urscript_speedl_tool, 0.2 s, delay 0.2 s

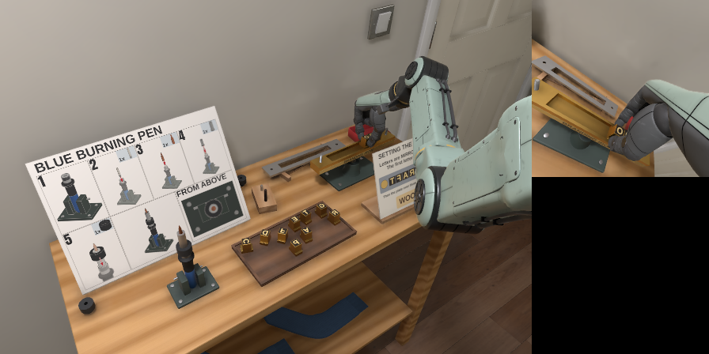R 261 604 901, 0 100 4, -47 -3 88, 9, tips 20 35 149, 22 73 151, 8 54 76, -14 51 68. Base. Camera 1532, -1 63 77, 100 2 0

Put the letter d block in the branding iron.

speedl(in_tool([0.000, 0.000, 0.000, 0.00, 0.00, 0.00]), a=5)
rq_move(215)
set_thumb([0.000, 0.014, 0.000])
set_index([0.004, -0.010, 0.000])
set_middle([0.000, -0.003, 0.026])
set_ring([0.000, 0.001, 0.014])
set_base([0.000, 0.000, 0.00])
